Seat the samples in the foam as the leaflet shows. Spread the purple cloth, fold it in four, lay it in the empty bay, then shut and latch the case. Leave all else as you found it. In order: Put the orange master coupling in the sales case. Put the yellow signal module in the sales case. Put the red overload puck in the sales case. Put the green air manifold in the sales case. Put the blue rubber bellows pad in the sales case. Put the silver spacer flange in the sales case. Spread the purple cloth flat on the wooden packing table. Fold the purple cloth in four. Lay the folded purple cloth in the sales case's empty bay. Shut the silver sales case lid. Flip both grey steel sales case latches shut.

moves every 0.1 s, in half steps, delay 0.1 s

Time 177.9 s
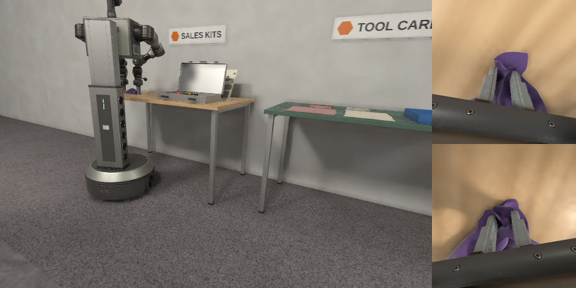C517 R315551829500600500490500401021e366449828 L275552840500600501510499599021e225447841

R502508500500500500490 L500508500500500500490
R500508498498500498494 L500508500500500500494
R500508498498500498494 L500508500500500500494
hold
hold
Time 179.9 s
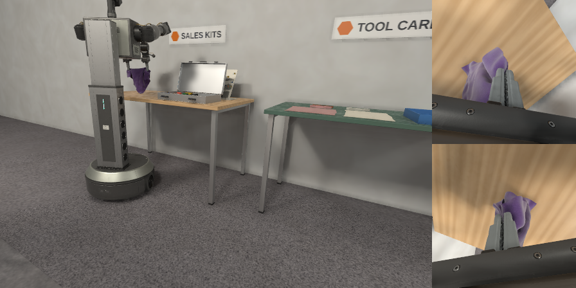C517 R332493860504597523501523403002e382403825 L281493868504597523499477597002e224405839

R532430567516496498500 L518430562516494498500
R532436571518496498500 L518438566518496498500
R534442579520496497500 L520442574518496498500
R534448585520496497500e506478490 L520448578520496499500e534476493
R532454583520496497500e502482492 L520454576520496499500e536480495
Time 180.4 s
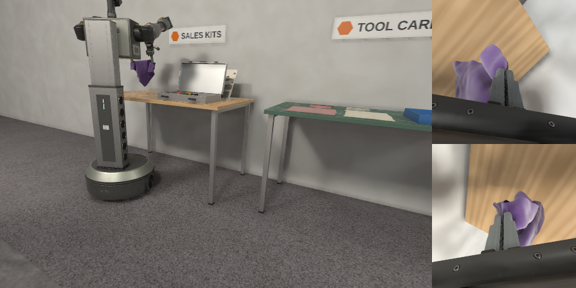C517 R340475879504592538505538408002e386394821 L286475885505593537494463593002e229396837

R519472554 L513472548514498500500e522488497
hold
R500502500502500500500 L498502500
R498502498
hold
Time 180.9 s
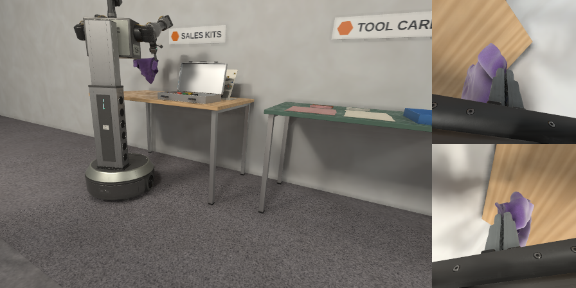C517 R345468890505589546507546411002e386392820 L289468896505589546493454589002e234394836

R502502500 L498502500
R508502498 L494502500
R512502498 L490502500
R512502498 L488502500
R510502498 L488502500
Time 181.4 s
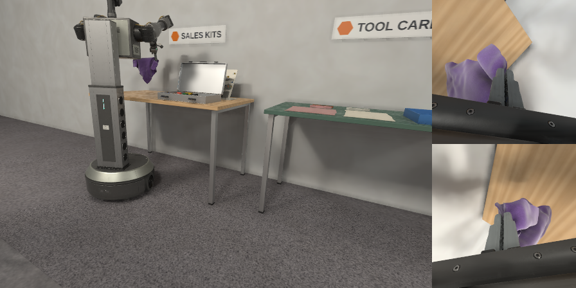C517 R346468890504589546507546411002e388392819 L288468896505589546493454589002e232394836

R510502498 L488502500
R512502498 L488502502
R512502498 L488500502
R514500498 L486500500
R514500500 L486502500
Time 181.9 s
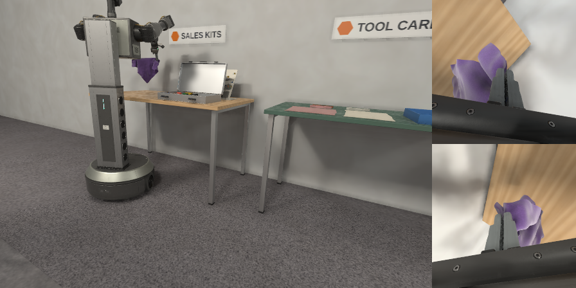C517 R349468890504589546507546411002e390392819 L285468896505589546493454589002e230394836

R498502500 L502502500
hold
hold
hold
hold
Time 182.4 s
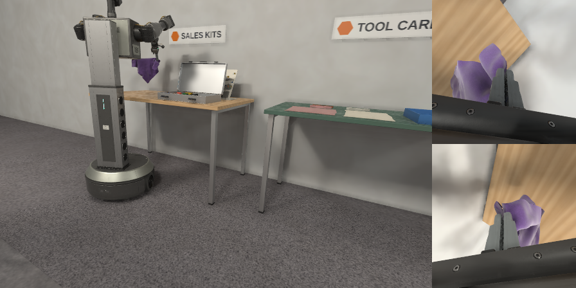C517 R349468890504589546507546411002e390392819 L284468897505589546493454589002e229394836

hold
hold
hold
hold
R500540490498500500500 L498540488496500500500
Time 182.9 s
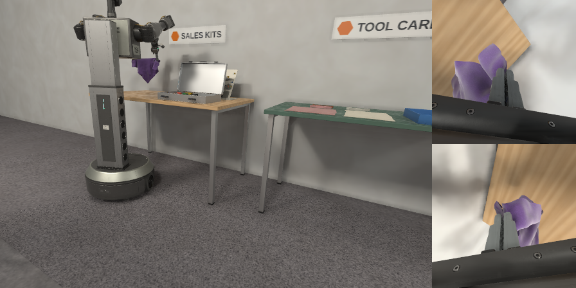C517 R349468890504589546507546411002e390392819 L284468896505589546493454589002e229394836

R497576480494500500500 L497578478492500500500
R495592470490500500500 L497594470490498502500
R495586464488500500500 L497588464490498502500
R495580450488500500500e504532510 L495580448488500502500e494532508
R494572436486500500500 L492572436486500500500
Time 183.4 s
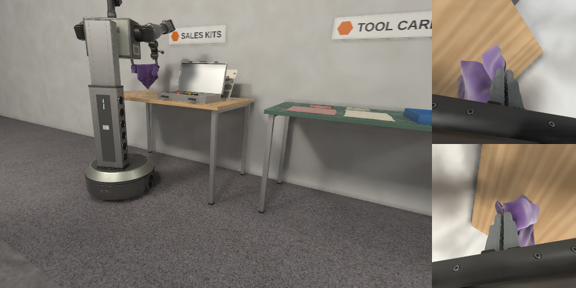C517 R348485884504591540507540409002e392401822 L284485891504591540492460591002e229403839

R492564430486500500500 L492564430486500500500
R494564428486500502500 L492566428486500502500
R494566428484500502500 L492566430484500502500
R496566430484500502500 L494564428484500502500
R494564428484500500500 L492564428484500502500
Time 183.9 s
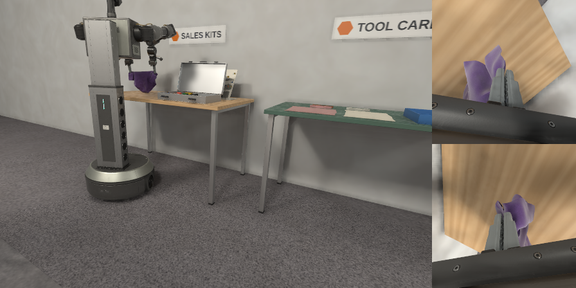C517 R346503866503596529507528404002e394410823 L282503872503596528493472596002e226412841

R492562426484500500500e500530506 L492564426484500502500e498532504
R492564424484500500500 L490564426484500500500e502536504
R492564426484500502500 L492564426486500500500e502542504
R494566428486500502500 L492566426484500502500e504542504
R494564430486500500500 L492564428484500502500e502548502
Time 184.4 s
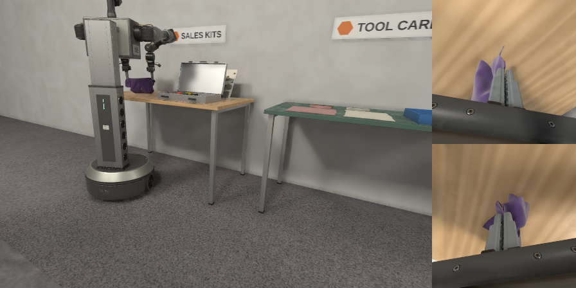C517 R344519846502599515506514401002e394421825 L280520853502599515493485599002e226423842

R494564426484500500500 L492564428486500502500e502548502
R492562426484500502500 L492564426484500502500
R492560426484500502500 L492560428484500500500
R494560430484500500500 L492558430486500500500
R494558432486498500500 L492556432486500502500
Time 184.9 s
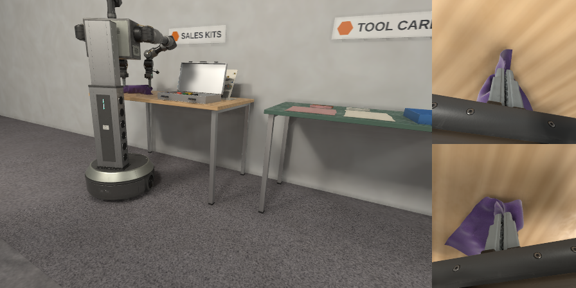C517 R342536827500600501506501400002e394435826 L278536834500600501494499600002e227436842

R494554434486500502500e492542496 L492554432484500502500
R494546438486500502500e496540494 L492548438484500502500
R495540444486500502500e498536494 L495542444486500502500
R497526464490500500500e498526496 L497526466492500500500
hold
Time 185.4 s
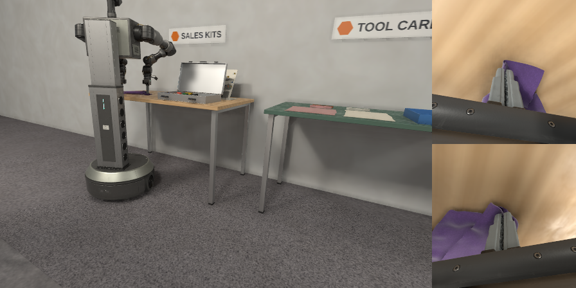C517 R341549810499599488506488401002e392447824 L276549817498599488493512599002e228449841

hold
hold
R500502500500500500538 L498502500500500500538
hold
hold
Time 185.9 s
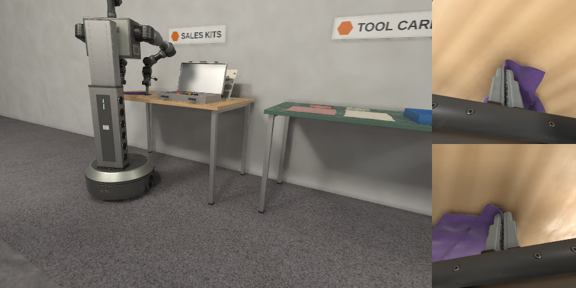C517 R340550809499599487506487401008e392448824 L276550815499599487494513599002e227450840

hold
hold
hold
hold
hold
R500484500 L500486500
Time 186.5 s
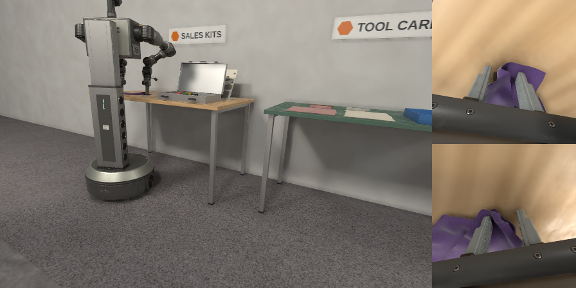C517 R341550809499599486506487401040e392448824 L276550815499599487494513599040e227450840

R500452500 L500454500
R502430506502500500540 L500430506500500500540
R502426518502502500540 L500426516502502500540
R505430536504506500540 L503428536504506500540e498430506
R507434556504508500540 L504434558506508500540e500426506
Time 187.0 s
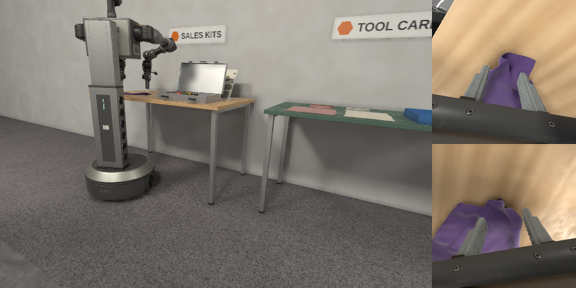C517 R341535811499599488505488401065e394438825 L276535818499599488495512599053e226440842

R510436570506508498538 L506436572506510500540
R512436574508510498500e510430496 L504436574506510500535
R510434576508510498500e510432494 L504432576508510500500
R510436574508510498500e508442492 L504436574510510498500
R510434574508510498500 L504436574510510498500
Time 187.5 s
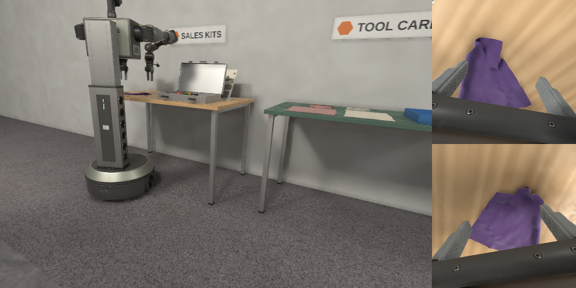C517 R344517830499600494496494400110e397421824 L277517837499600494504506600110e224422842

R510434574508510498500 L504436574508510498500
R507450558508508500500 L504450558506508500500
R505478528 L501476528
hold
hold
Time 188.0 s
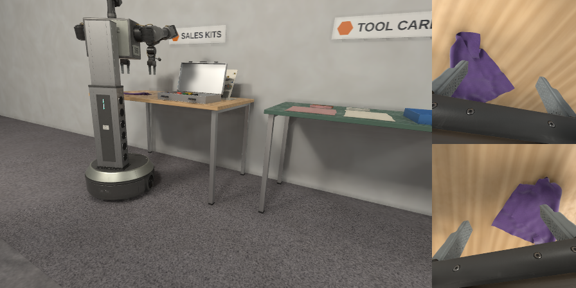C517 R346505844499600500490500401110e398411822 L278505850499600499510501599110e224412840

L500504500
R498502500
hold
L502504500
hold
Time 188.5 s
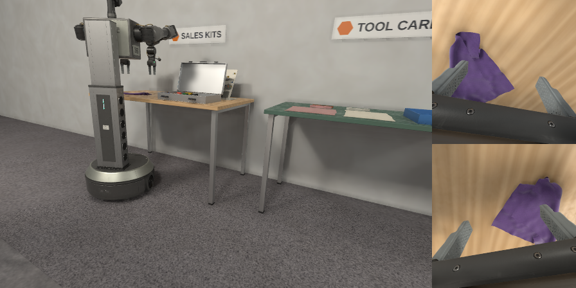C517 R346505844500600500490500401110e397411822 L278505850499600500510500599110e224412840

L502502500
hold
hold
R476538515500478498460 L493538474500498498460
R451574529500456498460 L489574446500498498460
R437592536500446498460e419554530 L484590436500496500460e496558508
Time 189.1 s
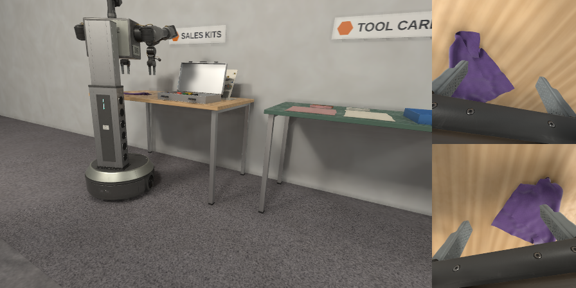C517 R344507845500600500496500400110e395413824 L278508849500600500510500600110e223414841

R437588536500446500460e419550524 L486586438500496500460e498554506
R441588534500446500460e416554518 L488586434500496500460e502564502
R443590533502446500470e414556512 L490586434500496500462e502574500
R445590531502450500500 L490586440e504576498
R449588529502456500500 L489586448500498498500e502574494
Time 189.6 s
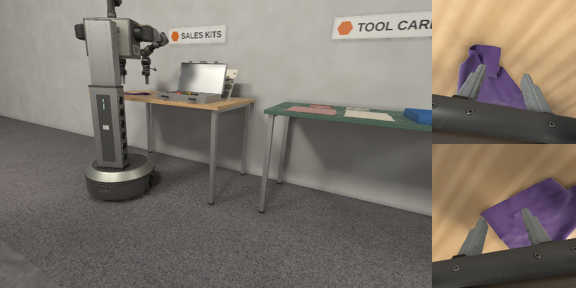C517 R328531854501600499544499410048e372428830 L275531831500600500506500600050e223432842

R467586521502470500500 L491586466e502568492
R486580510502486500500e472566491 L496578484
R498556502e494556492 L500554494
R502532500 L502528498
hold
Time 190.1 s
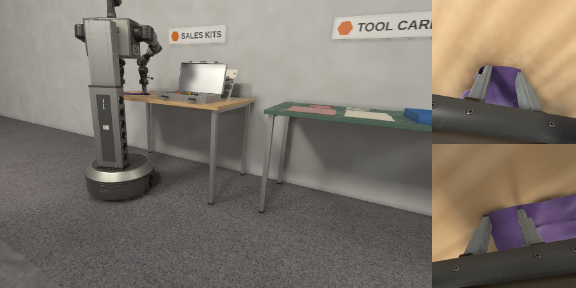C517 R320551858501600500563499423042e359444828 L273551824501600500505500600039e224449840

L500504500
hold
hold
R500506500
R500508500500500500490 L500506500500498500490
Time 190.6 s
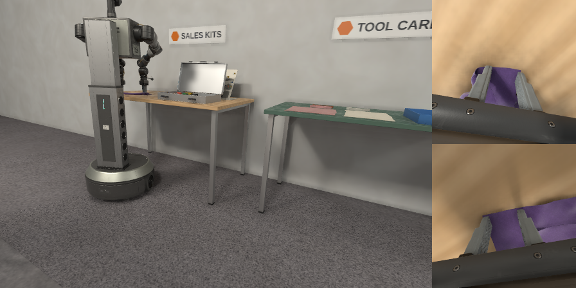C517 R321552858501600501563500423042e359446828 L273552824501600500505500600039e224449840

R500510500500500500490 L500508500500498500490
R500510498498500500490 L500508500500500500490
R500510498498500500490 L498508502500500500490
R500510500500500500490 L498508502500500500490
R502510500500500500490 L500508502500500500490
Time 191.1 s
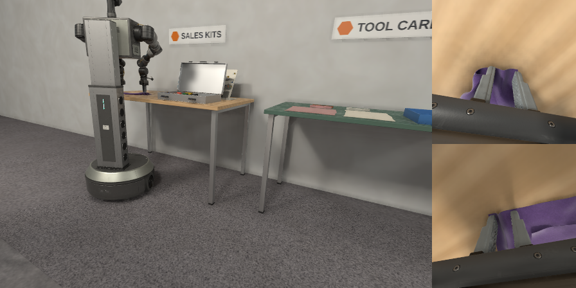C517 R320552858501600500563500423023e359446828 L273552823501600500504500600025e224450840

R502510500498500500491 L500508502500500500490
R502510500498500500493 L500508502500500500492
hold
L498508502500500500495
hold
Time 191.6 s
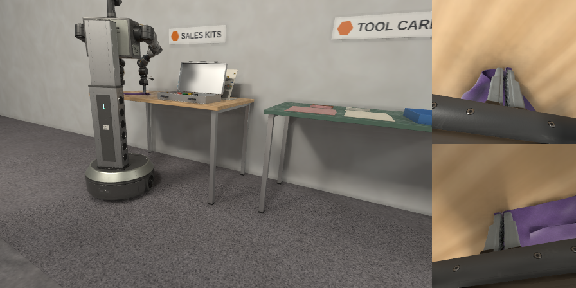C517 R320552858500600500563500423004e359446828 L273552823501600500505500600005e224450840

hold
R508466490498508498500 L498464498498500500500
R514422482496518496500 L496418494496502500500
R515394478496522496495 L496394492496502498500
R517392470494524496500 L496394488494502498500e486410504
